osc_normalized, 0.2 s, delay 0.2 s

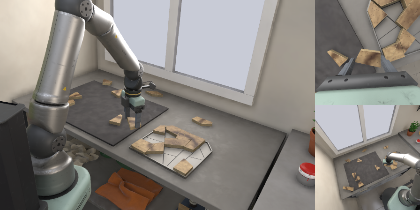R 418 -148 78, 0 0 -100, -68 -73 0, 77. Base. Camera -553 -440 685, 87 17 -46, 22 -97 6

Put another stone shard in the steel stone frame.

[0.007, -0.153, -0.002, 0.001, 0.002, 0.356, -0.22, 0.000, 0.000, 0.000]
